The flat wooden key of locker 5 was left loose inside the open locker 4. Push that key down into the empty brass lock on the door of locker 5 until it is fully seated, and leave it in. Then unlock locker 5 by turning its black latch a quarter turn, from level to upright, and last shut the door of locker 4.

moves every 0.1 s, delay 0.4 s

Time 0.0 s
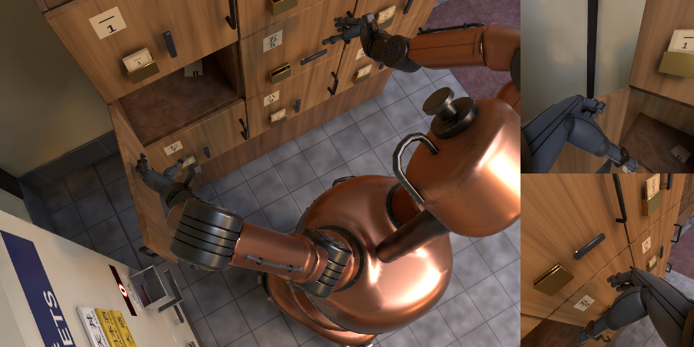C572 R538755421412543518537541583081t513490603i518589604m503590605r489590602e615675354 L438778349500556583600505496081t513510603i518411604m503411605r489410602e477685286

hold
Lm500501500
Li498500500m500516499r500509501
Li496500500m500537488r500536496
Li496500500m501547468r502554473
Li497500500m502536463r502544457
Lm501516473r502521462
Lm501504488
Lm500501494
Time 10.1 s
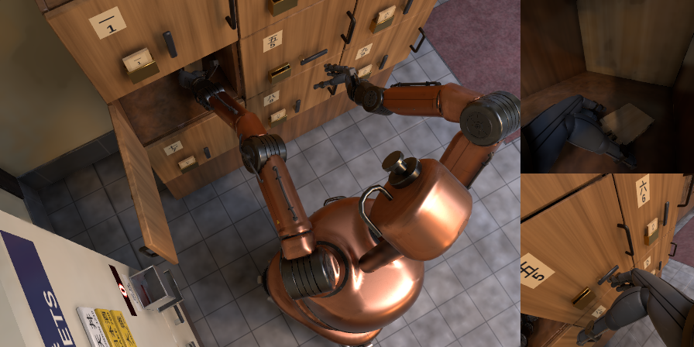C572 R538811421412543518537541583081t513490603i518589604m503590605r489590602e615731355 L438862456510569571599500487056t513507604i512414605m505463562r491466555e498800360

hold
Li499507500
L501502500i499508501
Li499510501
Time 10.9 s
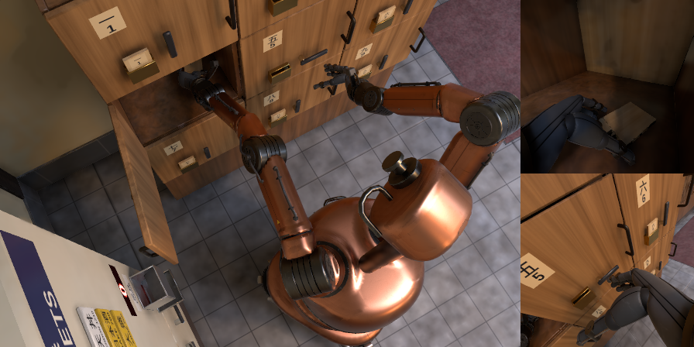C572 R538811421412543518537541583081t513490603i518589604m503590605r489590602e615731355 L438862456509569571599501487051t514504605i514418605m505463562r491466555e498801360

Li499506500
Li499507500
Li499507500
hold
Li499507500
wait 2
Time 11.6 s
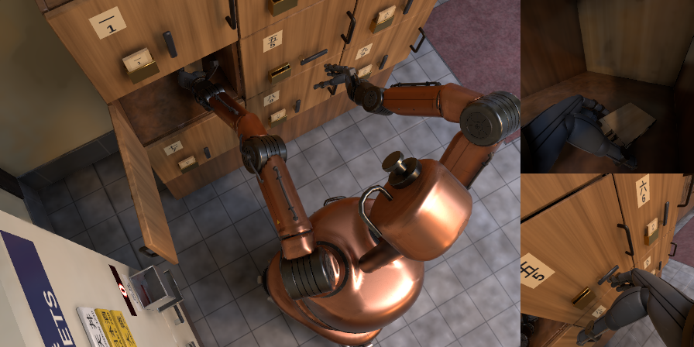C572 R538811421412543518537541583081t513490603i518589604m503590605r489590602e615731355 L438862456509569571599501487051t513508604i514426605m505463562r491466555e498801360

Li499506500
hold
hold
Lt500497501i499502500
Lt499488503i499510500m500500499r500500499
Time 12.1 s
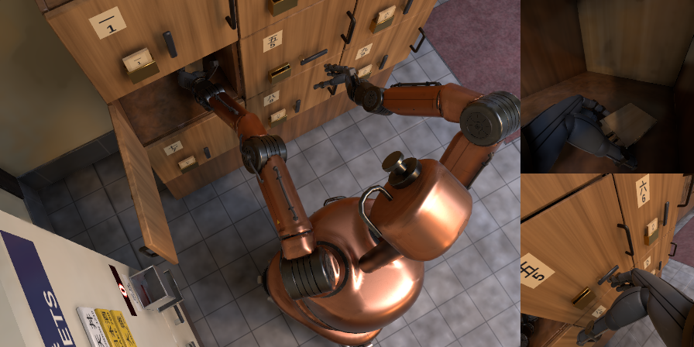C572 R538811421412543518537541583081t513490603i518589604m503590605r489590602e615731355 L438862456509569571599501487050t513508604i514428605m505463562r491466555e498801360

Lt500480503i500518498m500500497r500500497
Lt500476502i501523496
Lt500479501m500500497
Li501522496m501500497r500500498
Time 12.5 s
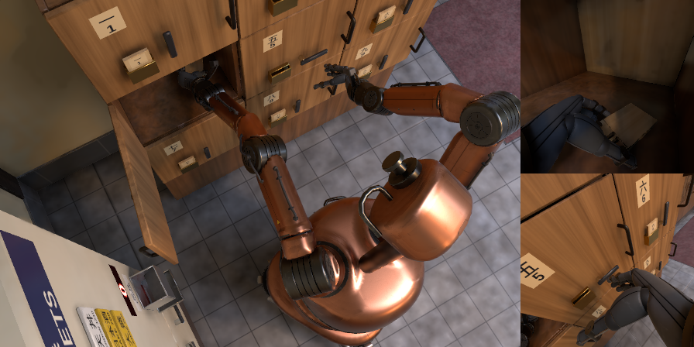C572 R538811421412543518537541583081t513490603i518589604m503590605r489590602e615731355 L438862456509569571599501487048t513507604i514429605m505463562r491466555e498801360

Lt498481501r500500498
Lm500500497r500500498
Lt499481501r500500498
hold
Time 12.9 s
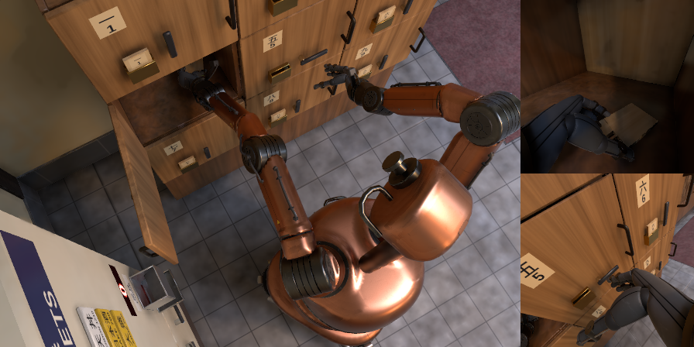C572 R539811421412543518537541583081t513490603i518589604m503590605r489590602e615731355 L438861456509569571599501487041t514501606i514432605m505463559r491466552e498801360

L500502498499501500500m500500498r500499498
L499498497498502500500
L497496495497504500500
L495496492495507500500m500499498r500499499
L492496489493510501500
